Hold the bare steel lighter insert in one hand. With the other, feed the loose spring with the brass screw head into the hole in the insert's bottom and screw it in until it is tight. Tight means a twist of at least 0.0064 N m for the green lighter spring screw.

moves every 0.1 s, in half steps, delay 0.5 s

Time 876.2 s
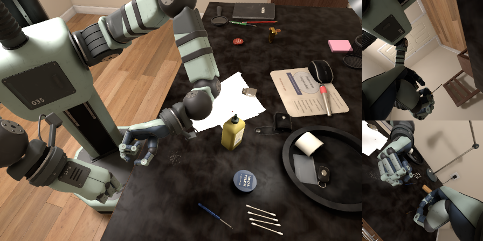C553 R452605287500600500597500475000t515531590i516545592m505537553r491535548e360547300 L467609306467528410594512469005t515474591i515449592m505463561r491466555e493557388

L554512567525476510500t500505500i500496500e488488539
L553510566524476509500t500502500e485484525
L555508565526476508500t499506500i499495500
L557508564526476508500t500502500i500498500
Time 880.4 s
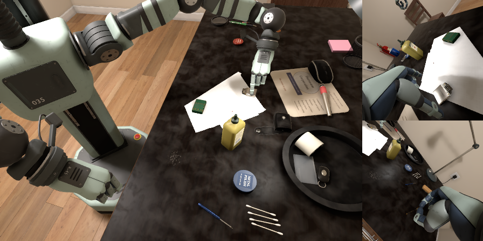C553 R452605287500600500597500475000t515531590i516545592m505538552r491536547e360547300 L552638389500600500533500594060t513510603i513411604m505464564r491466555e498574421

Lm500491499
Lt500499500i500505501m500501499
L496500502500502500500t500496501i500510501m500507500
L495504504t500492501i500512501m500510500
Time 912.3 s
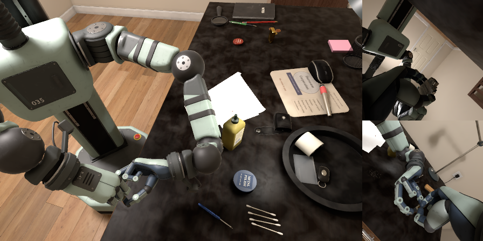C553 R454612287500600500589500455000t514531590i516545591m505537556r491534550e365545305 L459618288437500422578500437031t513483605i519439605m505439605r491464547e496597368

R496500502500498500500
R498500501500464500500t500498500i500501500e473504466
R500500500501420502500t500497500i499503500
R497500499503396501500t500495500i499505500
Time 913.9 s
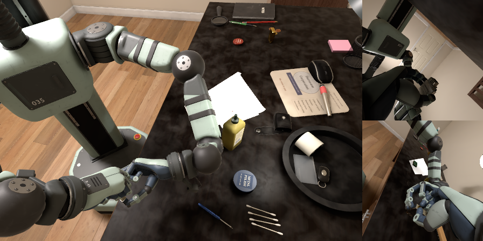C553 R455612287501600500565500576000t515531591i515547592m506537562r491534555e375560300 L459618288438500422578500438031t513483605i519439605m505440605r491464547e496597368

R496500500500546500500t501504498
R496500500500580500500t501505498i501495498m500500497r500500498
R494498501500600500500r500500498e425454478
R494498501500608500500t501506497i501494497m500500497r500500498
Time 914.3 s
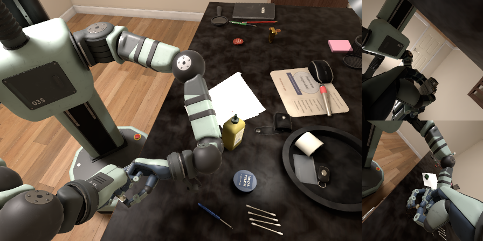C553 R455612287501600500547500588000t515531590i516545591m506537561r491534554e382566302 L459618288437500422578500437031t513483605i519439605m505439605r491464547e496597368

R494500501498610501500t501507497i501493496r500500498
R496500502500610500500t501508497i501492496m500500497r500500498
R495500503500610500500
R495500503500610500500t502508496i500492495m500500498r500501498e537478540
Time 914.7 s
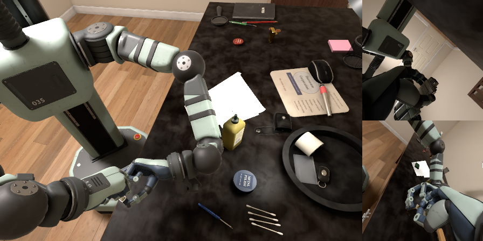C553 R455612287500600500585500553000t515531590i516545592m506537558r491534552e368556298 L459618288437500422578500437031t513483605i520439605m505439605r491464547e496597368

R495502504498610501500
R497502504497608499500t502507496m500501499
R497500504497576499500t501503499i501497499
R497500504500532500500t500501500i501500500m500500501r500499501
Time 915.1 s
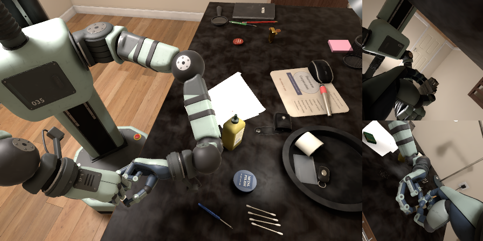C553 R454612287500600500596500473000t514532590i518545592m506537555r491534549e363548301 L459618288437500422578500437031t513482605i520439605m505439605r491464547e496597368

Rt500499500i501501500
R496502500500496500500
R498500501500460500500t500498500i500502500
R501500502500418500500t500497500i501503500
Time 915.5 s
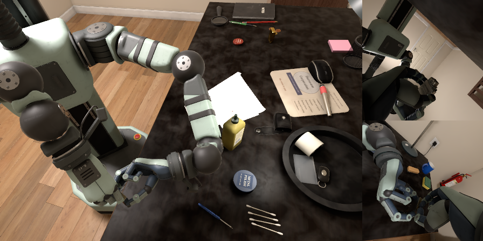C553 R454612287500600499555499416000t514531590i516545592m506538553r491535548e376546313 L460618289437500422578500437031t513483605i520439605m505439605r491464547e496597368

R497500499500396500500t500495500i501507500m500499501r500500501e431518429
R497500499502392499500i499507500m500499504r500500504
R500498500501390497500t501496500i498507500m500500505r500500505
R501498502499390498500t501500500i496501500m500500507r500500505
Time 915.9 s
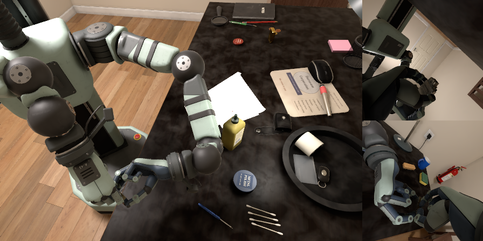C553 R454612287500600500562500422000t514530590i517546592m506537554r491534549e374546311 L459618288437500422578500437031t513483605i519439605m505439605r491464547e496597368

R501498502500390500500t501504500i498496500
R501498502500390500500r500500502
R499498503500398500500t500504500i501495500
R497498504502406499500i501495500
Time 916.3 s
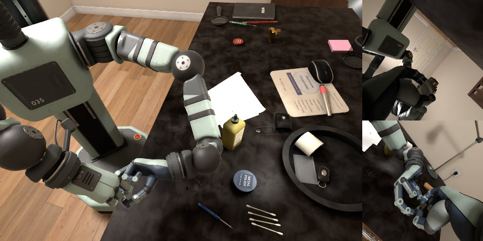C553 R455612287500600500600500491007t514526590i517554592m506536558r491534552e362550298 L459618288437500422578500437031t513483605i519439605m505439605r491464547e496597368

R495498504502424499500i501495500
R495498503500460500500t500502500i500495500
Rt500503500i500497500
Rt500504500i500501500
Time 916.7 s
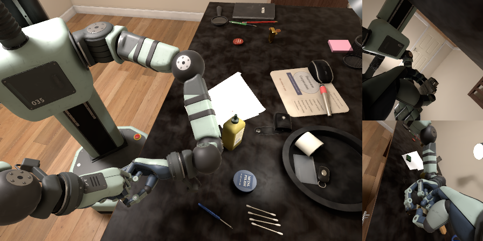C553 R455612287500600499575501566001t515529590i515550592m506536563r491534555e372558299 L459618288438500422578500438031t513483605i519439605m505439605r491464547e496597368

Rt500500499i500498498
R496502502500514500500t500502498i501495497m500500498r500500498
R496502502500548500500m500500497 Lt501473491m500512497
R494498501500578500500t501503498i501495498r500500497
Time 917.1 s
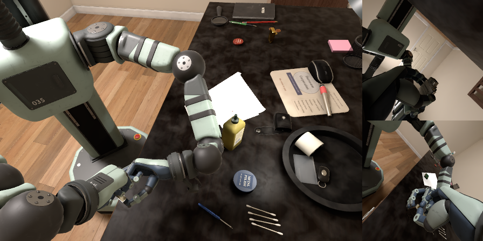C553 R456612287500600499547500588000t515531590i516545592m506536563r491534556e382565302 L459618288437500422578500437031t513483605i519439605m505439605r491464547e496597368

R494498501500594500500t501505498i501495498m500500497
R494498501500604500500m500500497r500500498
R496500500499608498500t501506497i501494497r500500498
R496500502497610499500t502507496i501493496m500500497r500500498e478474510 Lt502475492m499513495
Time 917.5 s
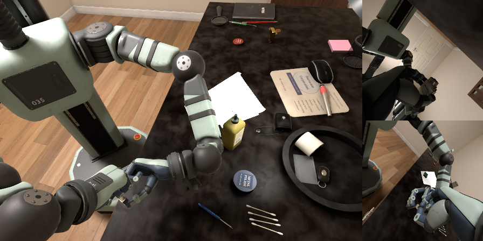C553 R456612287500600500562500579000t514531590i516545591m506536561r491534554e377561300 L460618288437500422578500437031t513483605i520439605m506439605r491464547e496597368

R496500502500608500500
R496500502500608500500t502509496i502492496m500500497r500500498
R497500504498608501500
R498502505498606501500t501507496i501493496 Lt503474492i499513497m499514496
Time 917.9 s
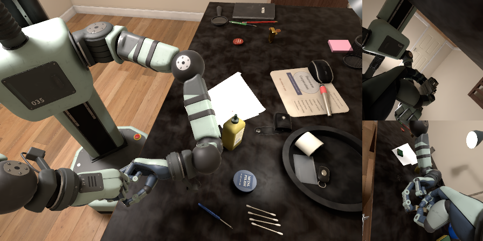C553 R455612287500600500599500514000t514531590i516544592m506536558r491534552e362551298 L459618288437500422578500437031t512482604i520439605m506438606r491464547e496597368

R500502504499574498500t501503498i501497498m500500501
R499502503500530500500t500500499i500500499r500500501
Rt500499500i500501500
R496500502500496500500i500501500
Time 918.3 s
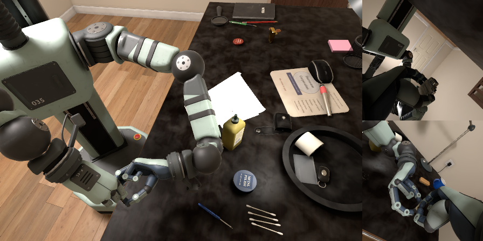C553 R454612287500600500577500436000t514531590i516544592m506536554r491534549e369546307 L459618288437500422578500437031t512482604i520439605m506439605r491464547e496597368

R499500503500460500500t501498500i500502500
R501500502500418500500t501497500i500503500e438508439
R497498499500396500500t500495500i499507500m500500502r500500501
R497498499500390500500t500497500i499508500m500500504r500500503 Lt502475492i498512497m499513496
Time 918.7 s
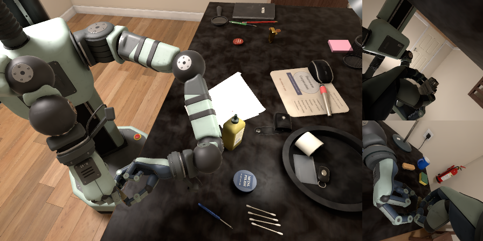C553 R454612287500600500552500414000t514530590i516545591m506536555r491534550e376546314 L459618288437500422578500437031t513482604i520439605m506439605r491464547e496597368

R500498500500392500500t500499500i499507500m500500505r500500504
R501498502502392499500i500499500m499500505r500500504
R501498502502390499500t500504500i500496500r500500503
R498498501499390498500t500505500
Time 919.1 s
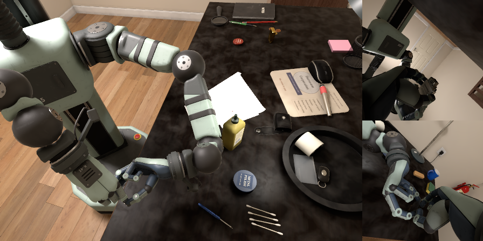C553 R454612287500600500588500452003t515527590i516548591m506536556r491534550e365547304 L459618288438500422578500438031t513482604i520439605m506439606r491464547e496597368

R497500504499396498500i500495500
R498498505502402499500i501495500
R495498504500424500500i501495500
R495498503498464501500t500497500i501495500
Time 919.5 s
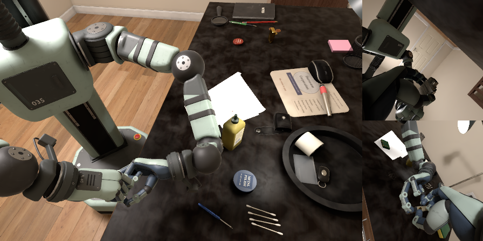C553 R455612287500600500595500533005t514527590i515552592m505536562r491534555e365553298 L459618288438500422578500438031t513482604i519439605m505439606r491464547e496597368

Rt500500499i500498498
Rt501503498i501496497m500500499r500500498
R494500501502522499500t501507497i501494496m500500497
R496500502502556499500t501507497i501493496r500500497
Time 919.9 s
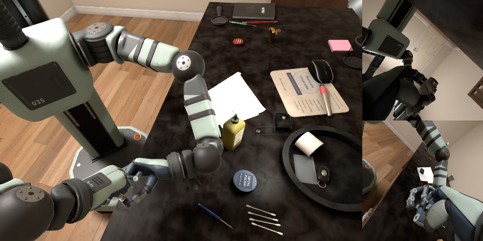C553 R455612287501600499550500586000t514531590i516547592m505536562r491534555e380564301 L459618288437500422578500437031t513482604i519439605m505439606r491464547e496597368

R496498500500578500500t501508497i501492495m500500497
R494498501500592500500m500500497r500500498
R496498502500606500500r500500498
R496500502500610500500m500500497r500500498
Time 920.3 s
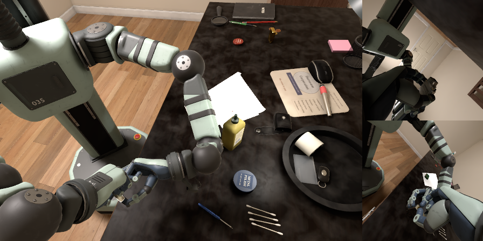C553 R455612288500600499553500585000t514530590i516547592m505536561r491534554e379563301 L459618288437500422578500437031t513482604i519439605m505439606r491464547e496597368

R496500502500610500500r500500498
R495500503500610500500
R495500504498610501500m500500498r500501498
R497500504498608501500
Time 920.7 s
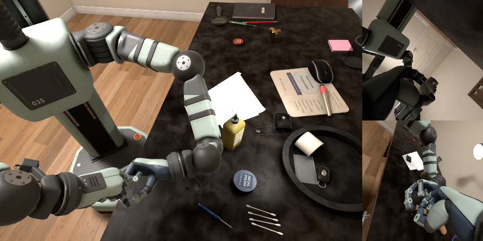C553 R455612287500600500595500533000t514531590i516545591m505536557r491534552e364553298 L459618288437500422578500437031t513482604i519439605m505439606r491464547e496597368

R497500504499604498500t501506497i501494497
R497500504499570498500t500502499i500498499m500500501r500499500e561508544
R497500504500528500500t500499500i500501500r500499501
hold
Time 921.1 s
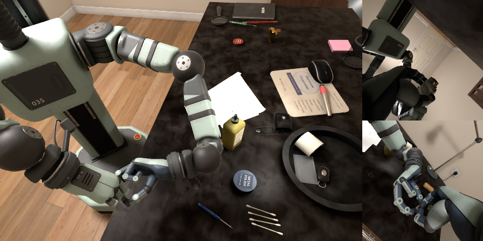C553 R454612287500600500587500452000t514531590i516545591m505536555r491534549e365545305 L459618288437500422578500437031t513482604i519439605m505439606r491464547e496597368

R496500502500494500500t500498500i500501500
R499500503498456501500t500498500i500501500
R501500502501414502500t500497500i499503500
R497500499500394500500t500497500i499504500
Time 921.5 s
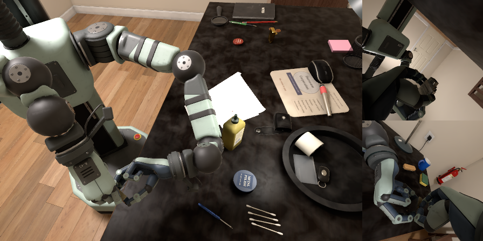C553 R454612287501600500552499414000t514531590i516545591m505536554r491534549e376545314 L460618288437500422578500437031t513482604i519439605m505439606r491464547e496597368

R497498499502390499500t500499500
R500498500502390499500
R503498501499390498500t501501501i500500501m500500508r500500506
R501498502499390498500t501505501i501496501
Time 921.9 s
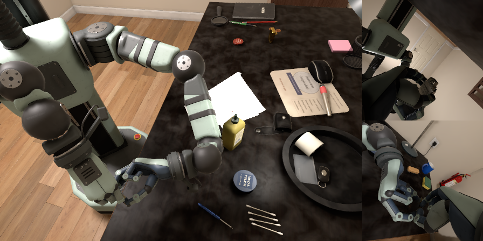C553 R454612288499600500577500436000t514529590i516547591m505536555r491534549e369545308 L459618289438500422578500438031t513482604i519439605m505439606r491464547e496597368

R499498503500390500500
R496498502500396500500t500505500i500495500m500501502
R497500504500404500500t500498500i500495499
R495500504500426500500t500501499i500498499m500500499
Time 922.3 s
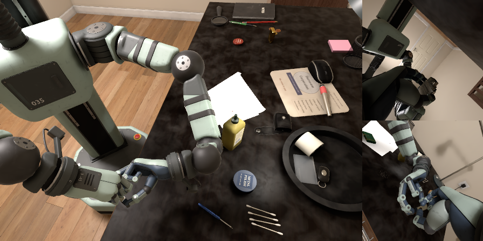C553 R455612287500600500599500513003t514528590i515551591m505536557r492534551e363550299 L459618288438500422578500438031t513482604i519439605m505439606r491464547e496597368

R495500504500464500500t501503498i501497498m500500498r500500498
Rm500500497
Rt500505498i500497498r500500497 Lt501475492m500514495
R495500503501524502500i500496498m500500497
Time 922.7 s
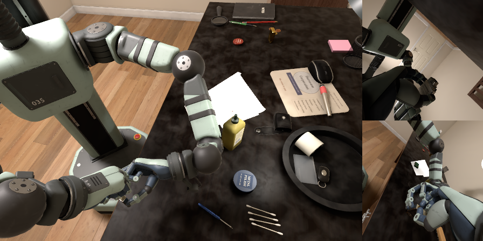C553 R455612287500600499561500580000t515531591i516546592m505536562r491534555e377561300 L459618288438500422578500438031t513482604i519439605m505439606r491464547e496597368

R496500502500560500500t501506498r500500498
R496500500500586500500t501506497i501495497m500500497r500500498e430452478
R494498501500598500500t501507497i501494497
R494500501500606500500t501508496i501493496m500500497r500501498
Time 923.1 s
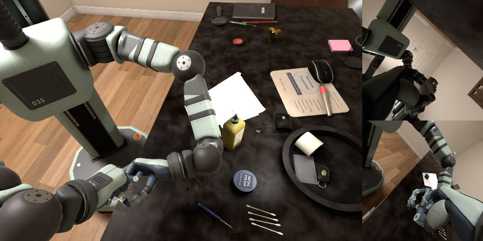C553 R455612287501600499547501588000t515531590i516545592m505537560r491534553e381565302 L459618288437500422578500437031t513482604i519439605m505439606r491464547e496597368

R496500502499610498500
R496500502499610498500
R496500502500610500500t503508496m500501498r500501498
R497500504500610500500e548480546
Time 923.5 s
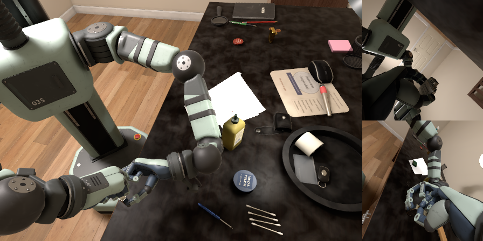C553 R455612287499600500588501547000t514532590i516545592m505537557r491534551e367555298 L459618288437500422578500437031t513482604i519439605m505439606r491464547e496597368

R497502504498608501500
R497502504500598500500
R499500503499560498500
hold
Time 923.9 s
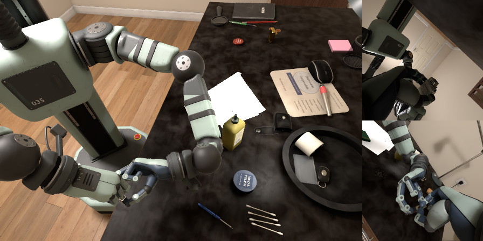C553 R454612287500600500594500466000t514532590i516545592m505537554r491535549e363548301 L459618288437500422578500437031t513482604i519439605m505439606r491464547e496597368

hold
hold
R500500504500502500500t501506497i501495497
Rt500502499i500498499
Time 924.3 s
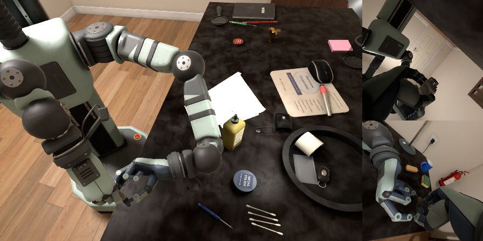C553 R454612288500600499553499416000t514532590i516545592m505538553r491536548e376546313 L460618289437500422578500437031t513482604i519439605m505439605r491464547e496597368

R499500503t500499500i500501500
R498500501500490500500
R497502499501452502500t500498500i500502500
R497500499501412502500
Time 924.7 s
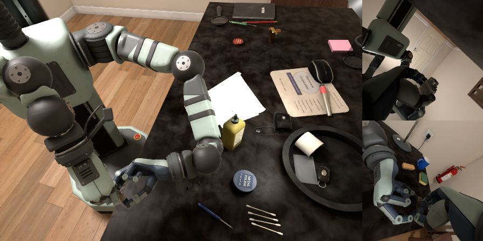C553 R454612287501600499552499414000t514532590i516545592m505538553r491536548e376546313 L459618288437500422578500437031t513482604i519439605m505439605r491464547e496597368

R496498497500394500500t500496500i499504500
R497498499501392497500t500495500i499505500e451532439
R501498502501392497500t500497500i499505500
R501498502500388500500t500503500i500499500m500499509r500498508
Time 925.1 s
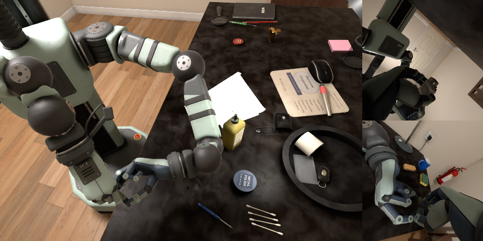C553 R455612288500600500565500424000t514531590i516546591m505538553r491536548e373546310 L459618288437500422578500437031t513482604i519439605m505439605r491464547e496597368

R501498502500390500500t500505500i500496500
R499498503499392498500t500505500
R496500502499396498500t501504500i501495500
R497500504502402499500t501498500i501495500
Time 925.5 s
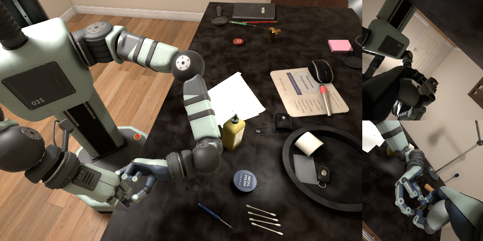C553 R455612287500600500600500495006t514526590i515551591m505538553r491536548e362551298 L459618288437500422578500437031t513482604i519439605m505439605r491464547e496597368

R495498504501432502500t500497500
R495500504499472503500t500501499i500499499
R493498503t500505498i500498498m500500499r500500498
R492498502502504499500m500500497
